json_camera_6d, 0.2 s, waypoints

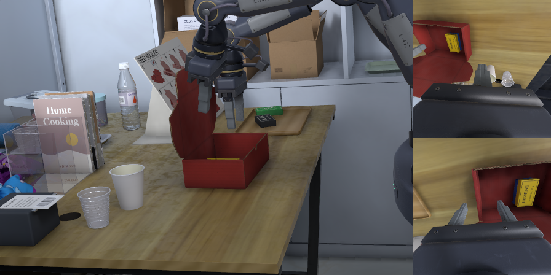R 76 -45 1798, 10 96 26, -33 28 -90, 70. L -6 -67 1468, -9 87 49, -35 44 -83, 0. Base. Camera 1296, -10 -96 -26
{"right": {"position": [0.076, -0.045, 1.798], "rotation": [0.941, -0.004, -0.340, -0.325, 0.278, -0.904], "gripper": 0.070}, "left": {"position": [-0.006, -0.067, 1.468], "rotation": [0.935, 0.241, -0.262, -0.345, 0.436, -0.831], "gripper": 0.000}, "base": [0.000, 0.000, 0.000]}

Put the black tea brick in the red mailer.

{"right": {"position": [0.093, -0.061, 1.843], "rotation": [0.930, 0.004, -0.367, -0.354, 0.278, -0.893], "gripper": 0.073}, "left": {"position": [-0.006, -0.067, 1.468], "rotation": [0.934, 0.242, -0.262, -0.345, 0.435, -0.832], "gripper": 0.003}, "base": [0.000, 0.000, 0.000]}
